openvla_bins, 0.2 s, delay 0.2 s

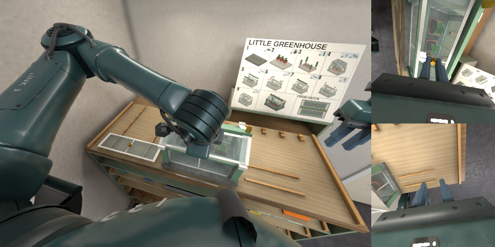R 419 54 353, 0 72 70, 96 19 -20, 32. L 51 50 386, 14 29 95, 24 -94 25, 13. Base. Camera 491, 0 -72 -70

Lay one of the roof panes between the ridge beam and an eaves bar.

128 128 128 128 128 128 74 128 128 128 129 128 128 64 128 128 128
